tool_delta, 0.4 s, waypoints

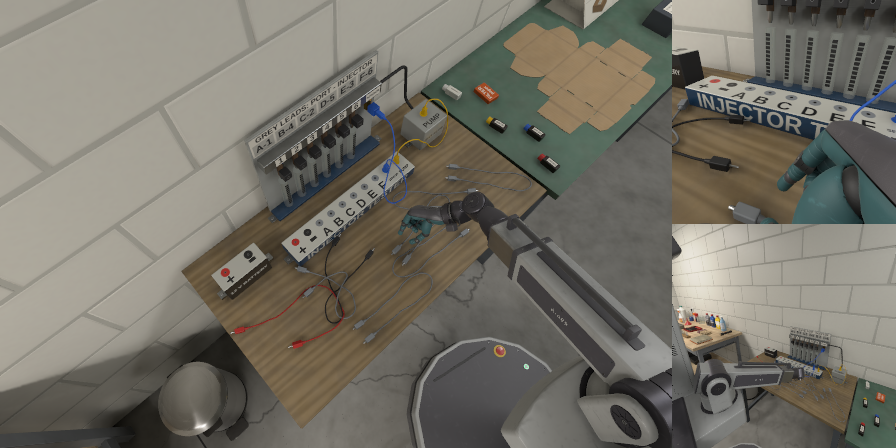R 194 1116 485, -40 82 -41, -72 -1 69, 12, tips 14 26 122, 15 69 123, 6 36 87, -8 32 78, -18 32 71. Base. Camera 1949, -2 90 43, 100 2 0

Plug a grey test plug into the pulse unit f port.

R499498509500500500499t500500500i500499500m500500499r500500499l501501500 B500500500
